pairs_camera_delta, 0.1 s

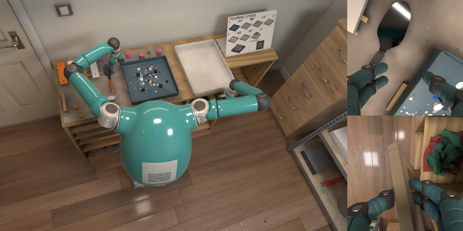R 360 -90 1785, -13 45 89, -38 -85 37, 9, tips 0 -13 144, 12 13 145, -12 12 146. L -381 -316 1674, -13 45 88, 69 -60 41, 53, tips 0 35 145, 12 -35 147, -12 -34 147. Base. Camera 1476, 13 -45 -88

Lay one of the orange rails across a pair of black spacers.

R: position x=+0 y=+0 z=+0 rotation rx=+0.1 ry=+0.1 rz=-0.1 grip=-8 thumb thumb_x=+0 thumb_y=+19 thumb_z=-9 index index_x=+0 index_y=-20 index_z=-10 middle middle_x=+0 middle_y=-14 middle_z=-6 | L: position x=-65 y=+1 z=-10 rotation rx=-0.7 ry=+2.5 rz=+4.9 grip=+1 thumb thumb_x=+0 thumb_y=+0 thumb_z=+0 index index_x=+0 index_y=+0 index_z=+0 middle middle_x=+0 middle_y=+0 middle_z=+0 | base forward=+0 left=+0 turn_left=+0.0
